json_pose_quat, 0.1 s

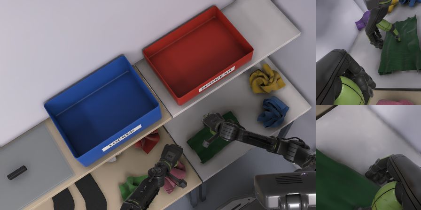R 489 -75 19, -2 0 -100, 100 -1 -2, 59, tips 15 10 125, 21 83 126, 4 84 125, -13 85 122, -28 86 109. L 456 118 88, 13 -22 -97, -48 84 -26, 0, tips 21 -44 80, 18 -48 124, 6 -43 74, -10 -40 66, -22 -39 60. Base. Camera -11 321 1932, 36 -13 -92, -55 -83 -10
{"right": {"position": [0.489, -0.075, 0.019], "rotation": [0.008, -0.711, -0.703, 0.008], "gripper": 0.059, "thumb": [0.015, 0.010, 0.125], "index": [0.021, 0.083, 0.126], "middle": [0.004, 0.084, 0.125], "ring": [-0.013, 0.085, 0.122], "little": [-0.028, 0.086, 0.109]}, "left": {"position": [0.456, 0.118, 0.088], "rotation": [0.037, -0.255, 0.958, -0.125], "gripper": 0.000, "thumb": [0.021, -0.044, 0.080], "index": [0.018, -0.048, 0.124], "middle": [0.006, -0.043, 0.074], "ring": [-0.010, -0.040, 0.066], "little": [-0.022, -0.039, 0.060]}, "base": [0.000, 0.000, 0.000]}

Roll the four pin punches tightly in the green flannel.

{"right": {"position": [0.489, -0.075, 0.016], "rotation": [-0.002, -0.713, -0.701, 0.000], "index": [0.021, 0.084, 0.126], "middle": [0.004, 0.084, 0.126], "ring": [-0.013, 0.084, 0.122], "little": [-0.028, 0.087, 0.109]}, "left": {"thumb": [0.021, -0.044, 0.081], "index": [0.017, -0.048, 0.124], "middle": [0.007, -0.044, 0.075], "ring": [-0.010, -0.040, 0.067], "little": [-0.022, -0.039, 0.059]}}
